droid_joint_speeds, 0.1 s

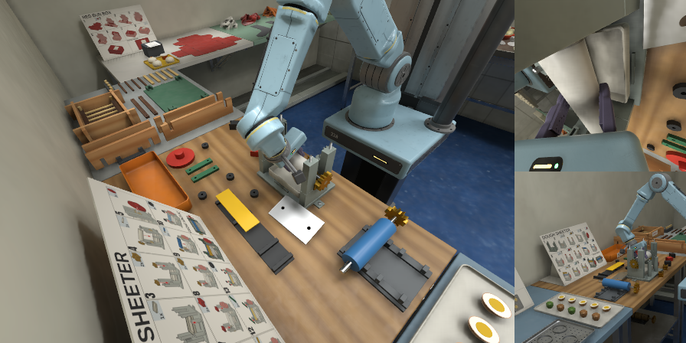R joints 3 42 6 106 -23 72 75, 474 12 88, -48 1 -88, 88 0 -48, 43. Torso joints 541. Base. Camera 815 343 539, -41 -59 -70, -78 62 -6

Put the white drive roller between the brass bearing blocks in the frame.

[0.00, 0.07, -0.01, 0.00, 0.02, -0.09, 0.02, 0.54, 0.000, 0.000, 0.000, 0.00]
